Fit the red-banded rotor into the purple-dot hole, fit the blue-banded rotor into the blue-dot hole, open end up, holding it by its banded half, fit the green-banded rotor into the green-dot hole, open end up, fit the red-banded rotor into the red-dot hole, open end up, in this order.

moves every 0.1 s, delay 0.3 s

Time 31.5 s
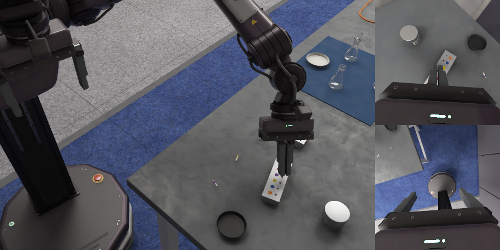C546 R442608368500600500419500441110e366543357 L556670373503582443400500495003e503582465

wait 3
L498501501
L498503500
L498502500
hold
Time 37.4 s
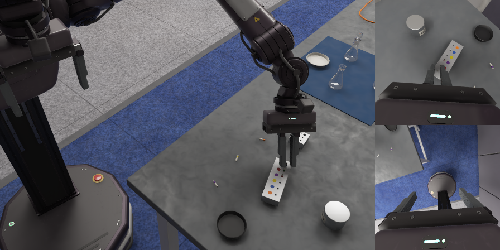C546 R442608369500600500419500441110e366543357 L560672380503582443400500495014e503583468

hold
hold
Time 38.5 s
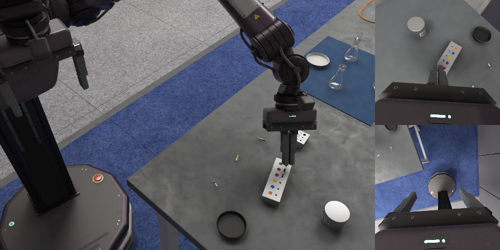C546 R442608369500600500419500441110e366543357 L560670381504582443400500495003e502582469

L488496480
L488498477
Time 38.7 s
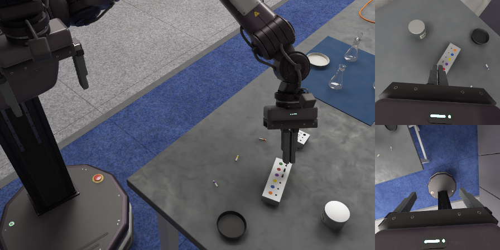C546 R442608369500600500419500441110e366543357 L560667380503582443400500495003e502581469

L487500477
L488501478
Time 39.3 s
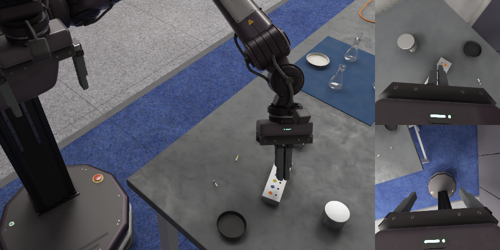C546 R442608368500600500419500441110e366543357 L553667366503582443400500495003e502579461

L499501501
hold
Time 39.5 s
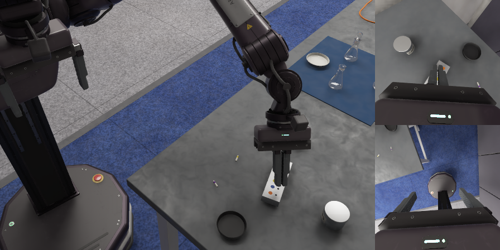C546 R442608368500600500419500441110e366543357 L552668364503582443400500495003e503580459

L498500501
hold
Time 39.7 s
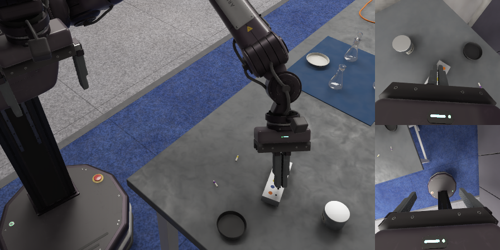C546 R442608369500600500419500441110e366543357 L553669364503582443400500495003e503580459

hold
hold
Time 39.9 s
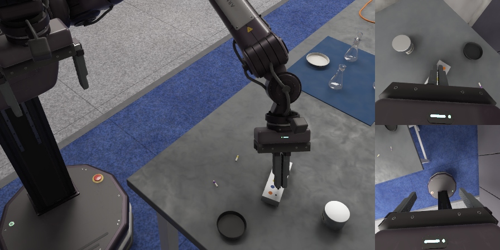C546 R442608369500600500419500441110e366543357 L553669364503582443400500495003e503580459

hold
hold
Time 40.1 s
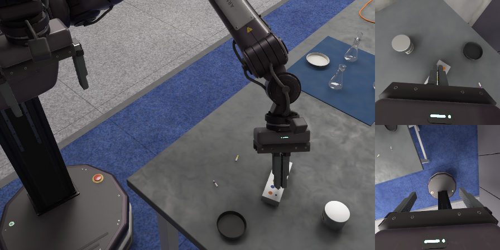C546 R442608369500600500419500441110e366543357 L553669364503582443400500495003e503581459

hold
L499501500
L499503500
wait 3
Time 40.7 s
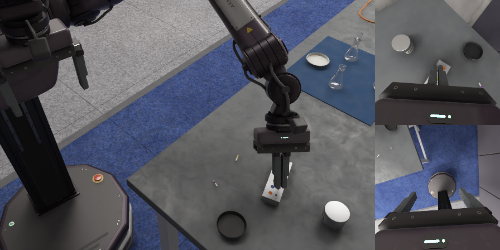C546 R442608369500600500419500441110e366543357 L553670364503582443400500495003e503581459

L498499501
L498501501
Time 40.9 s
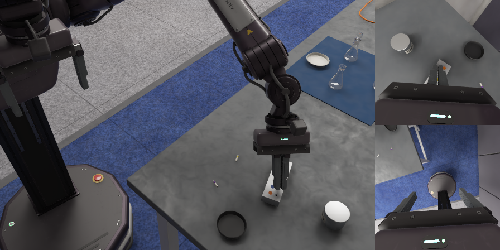C546 R442608369500600500419500441110e366543357 L553671364503582443400500495003e503581459

L498502501
L499502500
L499501500
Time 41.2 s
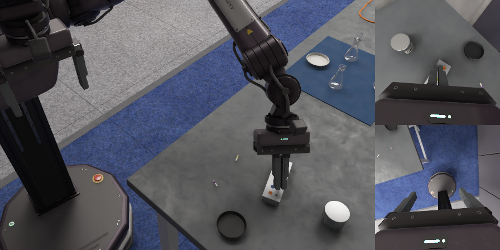C546 R442608369500600500419500441110e366543357 L553671364503582443400500495003e503581459

hold
hold
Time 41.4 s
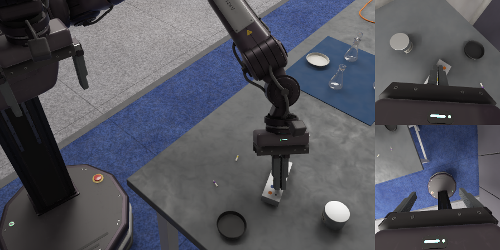C546 R442608369500600500419500441110e366543357 L553671364503582443400500495003e503581459

L498500501500500500511
hold
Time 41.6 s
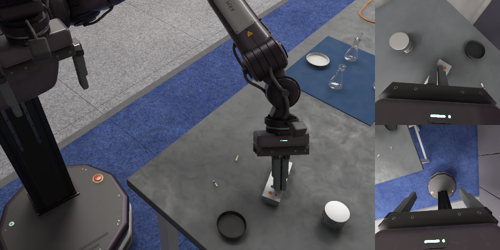C546 R442608369500600500419500441110e366543357 L553672364503582443400500495003e503582458

hold
hold
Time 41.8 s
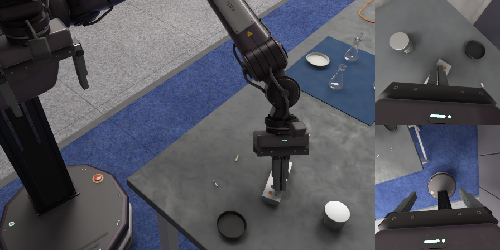C546 R442608369500600500419500441110e366543357 L553672364503582443400500495003e503582458

hold
L499498500
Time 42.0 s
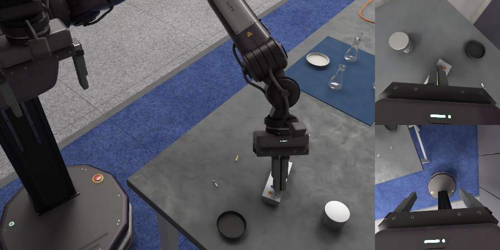C546 R442608369500600500419500441110e366543357 L553672364503582443400500495010e503582458

hold
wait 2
L498495501
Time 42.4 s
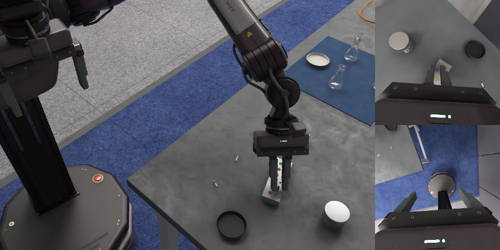C546 R442608369500600500419500441110e366543357 L553672364503582443400500495014e503582458

L499492501
L500490504
L502489507
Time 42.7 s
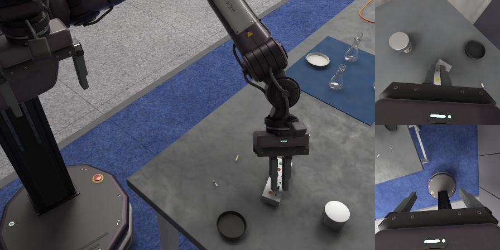C546 R442608369500600500419500441110e366543357 L553672364503582443400500495014e503582458

L505493514
L508497520
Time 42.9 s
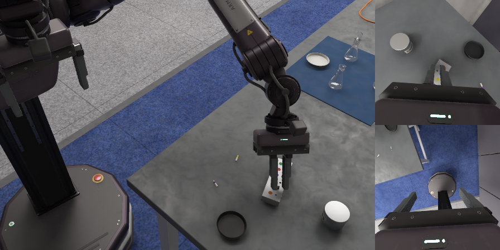C546 R442608369500600500419500441110e366543357 L553671364503582443400500495014e503581459

L508499521
L507499518
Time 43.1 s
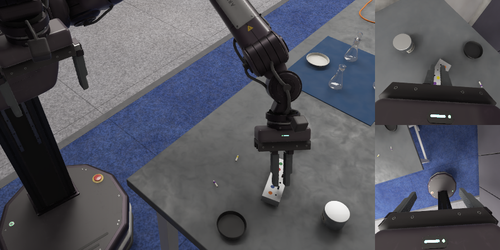C546 R442608369500600500419500441110e366543357 L553669366503582443400500495014e503580460

L505500513
L503499507
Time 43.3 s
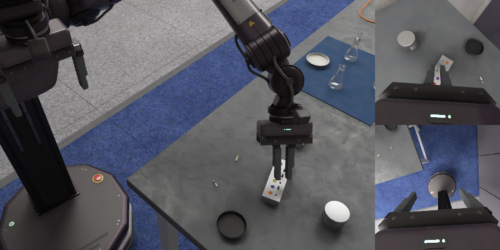C546 R442608369500600500419500441110e366543357 L555668370503582443400500495014e503581463

L500499504
L499499503
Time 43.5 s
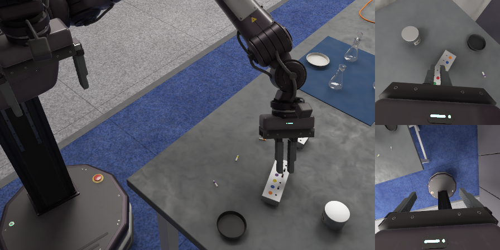C546 R442608369500600500419500441110e366543357 L557668374503582443400500495014e502581466

hold
hold
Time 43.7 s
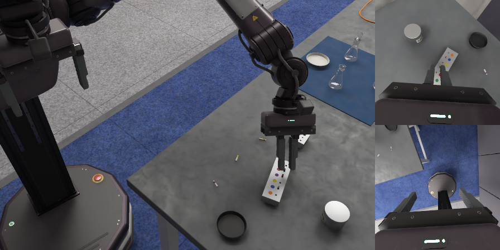C546 R442608369500600500419500441110e366543357 L558668376503582443400500495014e502581466

hold
L498502500
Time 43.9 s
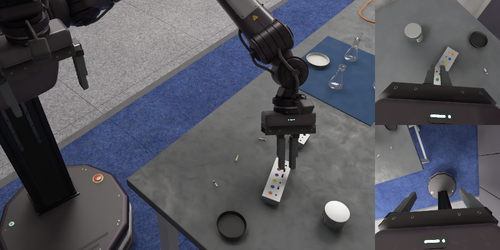C546 R442608368500600500419500441110e366543357 L558668376503582443400500495014e502581467

L498505500
L499506501
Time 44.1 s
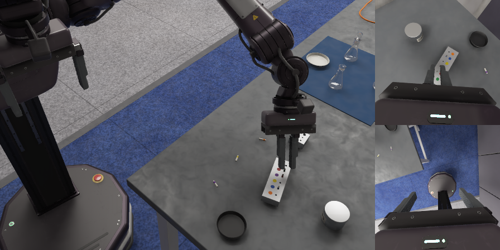C546 R442608369500600500419500441110e366543357 L558668376503582443400500495014e502581467

L499505501
hold
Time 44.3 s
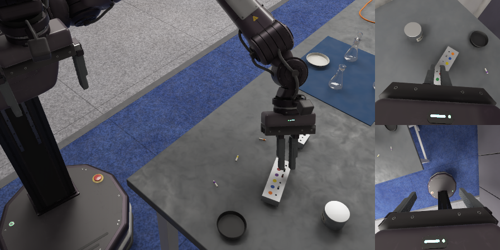C546 R442608369500600500419500441110e366543357 L558670376503582443400500495014e502581467

L498501500
L498500500500500500486
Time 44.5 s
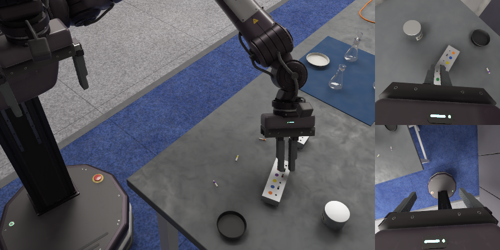C546 R442608369500600500419500441110e366543357 L558671377503582443400500495014e503582466

hold
hold
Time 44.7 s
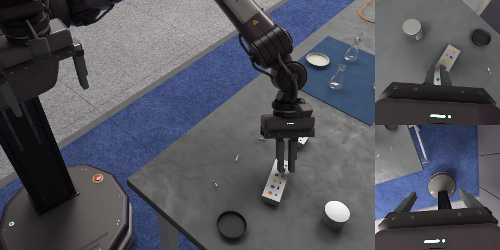C546 R442608369500600500419500441110e366543357 L558672376503582443400500495014e503583466

hold
hold
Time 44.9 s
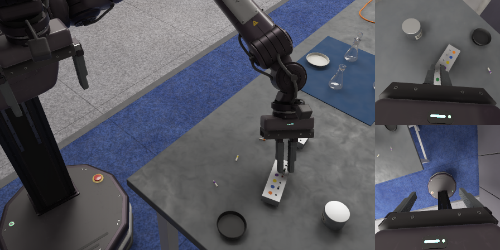C546 R442608369500600500419500441110e366543357 L558672376503582443400500495014e503583466

hold
L499496501
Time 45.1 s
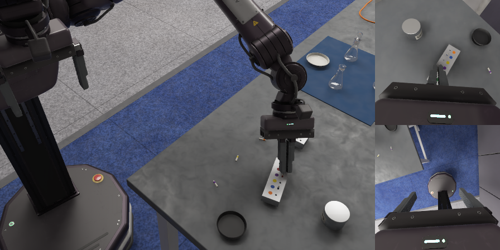C546 R442608369500600500419500441110e366543357 L558672376503582443400500495003e503583466

L499494501
L499493501
L498492501
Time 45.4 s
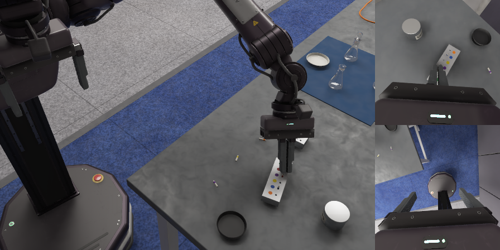C546 R442608369500600500419500441110e366543357 L558672376503582443400500495003e503583466

L498491501
L499492503
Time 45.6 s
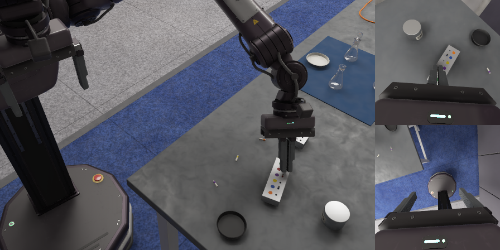C546 R442608369500600500419500441110e366543357 L558671376503582443400500495003e503582466

L501494507
L504496510
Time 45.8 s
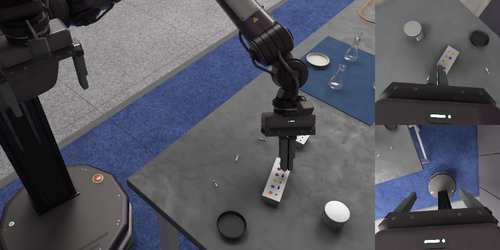C546 R442608369500600500419500441110e366543357 L558670377503582443400500495003e503582467

L503499509
L501503506
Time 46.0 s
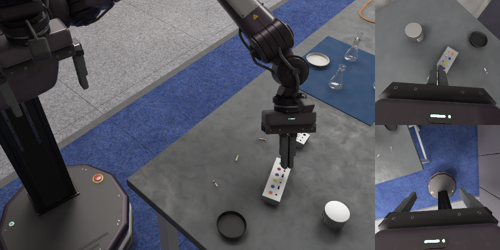C546 R442608369500600500419500441110e366543357 L558668377503582443400500495003e502581467

L499504502
L499503501
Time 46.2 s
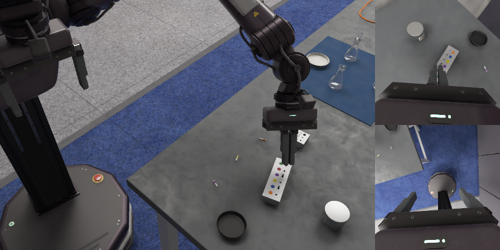C546 R442608369500600500419500441110e366543357 L560667379503582443400500495003e502581469

L499501500
L498500500
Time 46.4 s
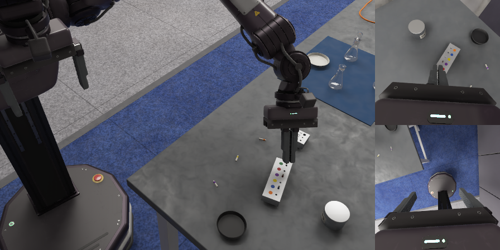C546 R442608369500600500419500441110e366543357 L560668380503582443400500495003e502582469

L498499501
hold
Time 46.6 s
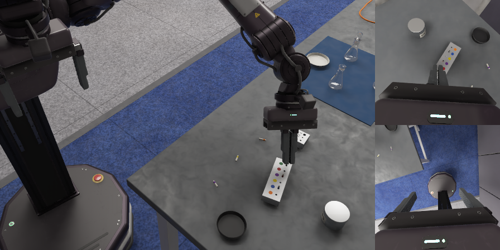C546 R442608369500600500419500441110e366543357 L560669381503582443400500495003e502582469

hold
hold
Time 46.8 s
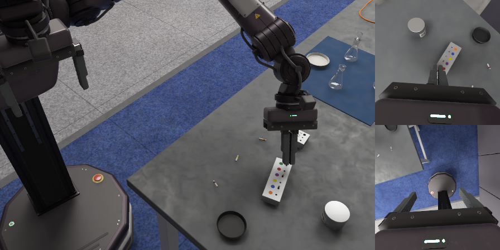C546 R442608368500600500419500441110e366543357 L560670380503582443400500495003e502582469

hold
hold
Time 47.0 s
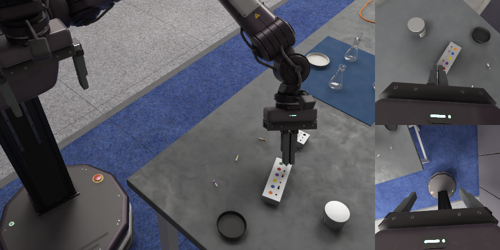C546 R442608369500600500419500441110e366543357 L560670381503582443400500495003e502582469

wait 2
L499499500
L499501500
L499502500
L499502501
hold
